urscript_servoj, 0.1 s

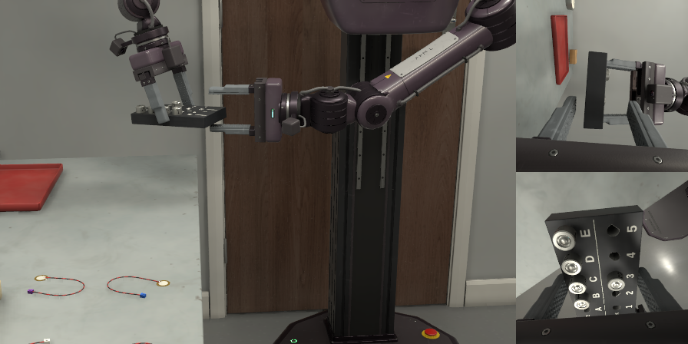R joints 19 123 -50 116 -38 31 -130, 328 -467 158, 16 29 -94, -84 54 2, 80. L joints 66 -14 -119 62 26 20 -11, 348 -392 163, -17 -98 -1, 0 0 100, 60. Torso joints 790. Camera 1786 -433 533, -94 8 -32, 8 100 -1
servoj([0.3390, 2.1495, -0.8744, 2.0258, -0.6649, 0.5357, -2.2617]) # right
rq_move(70) # right
servoj([1.1580, -0.2519, -2.0731, 1.0783, 0.4587, 0.3546, -0.1957]) # left
rq_move(116) # left
set_torso([0.790])

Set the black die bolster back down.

servoj([0.3284, 2.0844, -0.8624, 1.9803, -0.6772, 0.4508, -2.1226]) # right
rq_move(93) # right
servoj([1.1792, -0.1865, -2.0793, 1.1537, 0.4702, 0.3511, -0.2067]) # left
